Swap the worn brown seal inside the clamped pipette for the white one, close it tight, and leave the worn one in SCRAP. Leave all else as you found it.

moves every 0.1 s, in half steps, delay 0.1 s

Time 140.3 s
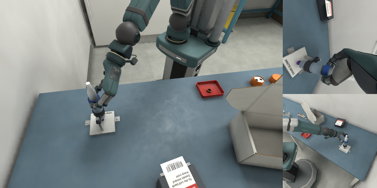C551 R462602330431572489518502402037t515520624i521571625m504572625e533523430

R489492493499556434500t503533489i499480494m501491497
R487492493492574428500
R484494496482588428500t503530490m500491498
R485494501472594436500t502527492i499483495m500493499
R487496503462596444500t502523493i499486496m500494499
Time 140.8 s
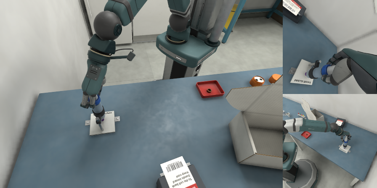C551 R461602329483598508464502407032t515523624i521569625m504570624e526529424

R488498507452596450500t502519495i499489497m501496499
R491498512443592456500t502515497i499492498m501497500
R494502515436580464500t502512498i500494499m500498501
R498504516432566474500t502510498i500495499m500499501
R501504515441548482500t502510498
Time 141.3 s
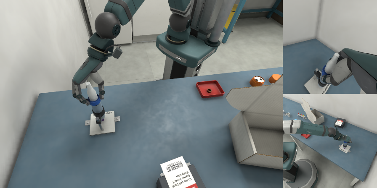C551 R460602329517592466409501458033t515522624i521569625m504571624e528525430

R500502510453530489500t502509499i499495499
R501500506474516496500t501510498m500497499
R499498504490506498500t502512497i499493498
R500498502
hold
